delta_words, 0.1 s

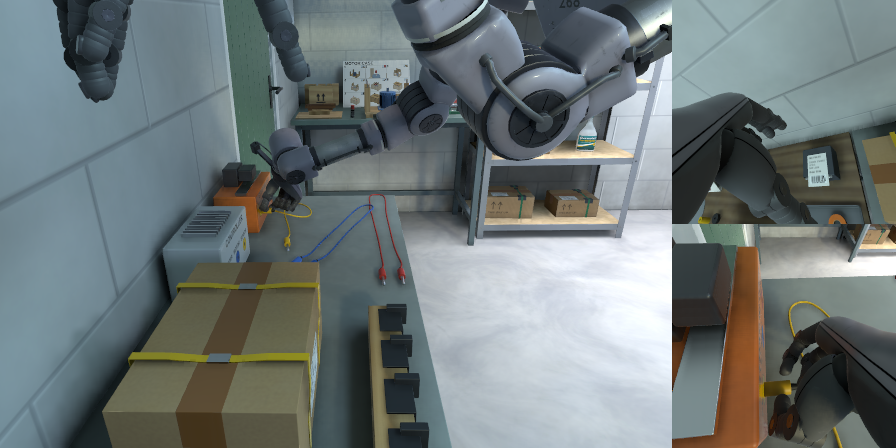R -190 456 1143, -52 85 -5, 41 31 86, 10, tips 15 29 108, 22 64 109, 5 43 73, -11 40 65, -27 38 58. L -82 24 301, 0 100 0, 93 0 38, 96, tips 15 12 123, 26 -105 124, 5 -106 125, -16 -106 122, -40 -102 103. Base. Camera 498, -1 40 92, 100 2 0

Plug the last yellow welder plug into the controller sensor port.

R right 10 up 10 near 5 ccw 2 open 1t500500500i500500500m500500502r500500500l500500501 L right 0 B500500500
